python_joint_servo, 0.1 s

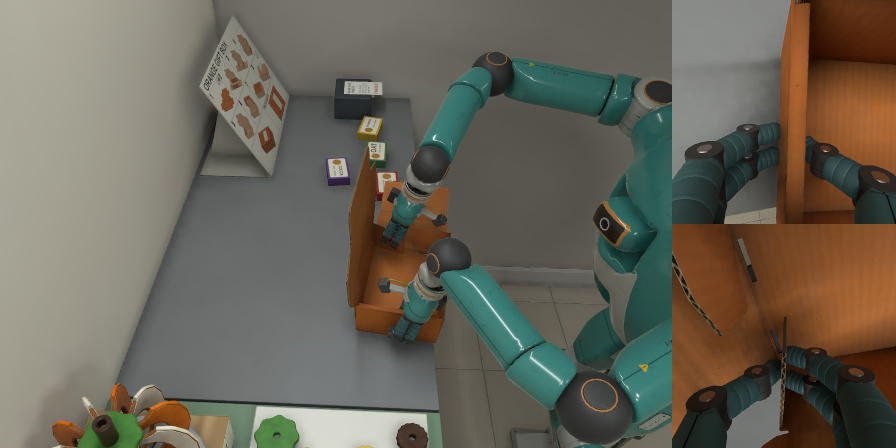R joints 102 44 -86 89 79 -80 -1, 558 -108 53, 24 -15 -96, 35 93 -6, 0, tips 0 -8 144, 12 7 146, -12 5 146. L joints 76 50 -57 98 -112 81 -37, 548 123 30, 27 -13 -96, -16 -98 9, 10, tips 0 18 143, 12 -9 145, -12 -9 144. Torso joints 461. Base. Camera 639 808 920, 4 -74 -67, -100 -5 0
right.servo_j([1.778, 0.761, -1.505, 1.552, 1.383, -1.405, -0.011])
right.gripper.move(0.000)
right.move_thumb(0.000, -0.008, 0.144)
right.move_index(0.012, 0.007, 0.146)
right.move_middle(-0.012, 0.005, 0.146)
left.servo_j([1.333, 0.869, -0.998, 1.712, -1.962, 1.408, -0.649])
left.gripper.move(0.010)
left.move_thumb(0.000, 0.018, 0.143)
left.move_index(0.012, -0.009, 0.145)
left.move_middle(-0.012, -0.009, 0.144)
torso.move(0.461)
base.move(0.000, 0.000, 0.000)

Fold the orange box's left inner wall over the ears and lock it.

right.servo_j([1.774, 0.756, -1.505, 1.540, 1.391, -1.401, -0.025])
right.move_thumb(0.000, 0.021, 0.126)
right.move_index(0.012, -0.024, 0.125)
right.move_middle(-0.012, -0.010, 0.140)
left.servo_j([1.388, 0.815, -1.060, 1.691, -2.027, 1.494, -0.588])
left.gripper.move(0.000)
left.move_thumb(0.000, -0.001, 0.134)
left.move_index(0.012, 0.009, 0.136)
left.move_middle(-0.012, 0.008, 0.136)
